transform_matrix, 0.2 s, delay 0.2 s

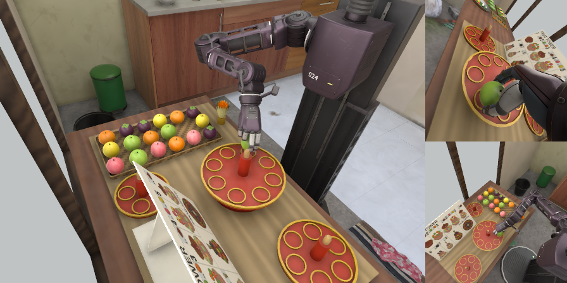R 407 -21 127, 0 0 -100, 65 76 0, 49, tips 13 6 105, 20 68 106, 5 68 105, -8 35 48, -18 34 44. Base. Camera 903 325 659, -51 -53 -67, -75 66 6
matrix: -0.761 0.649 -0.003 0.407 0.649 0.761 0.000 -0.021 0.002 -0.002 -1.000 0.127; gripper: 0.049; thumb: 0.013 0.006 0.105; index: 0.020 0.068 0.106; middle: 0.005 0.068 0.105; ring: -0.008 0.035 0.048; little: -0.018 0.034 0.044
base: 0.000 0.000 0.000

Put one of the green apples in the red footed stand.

matrix: -0.761 0.649 -0.003 0.408 0.649 0.761 0.000 -0.021 0.002 -0.002 -1.000 0.116; gripper: 0.034; thumb: 0.013 0.013 0.104; index: 0.019 0.063 0.105; middle: 0.005 0.064 0.105; ring: -0.008 0.035 0.049
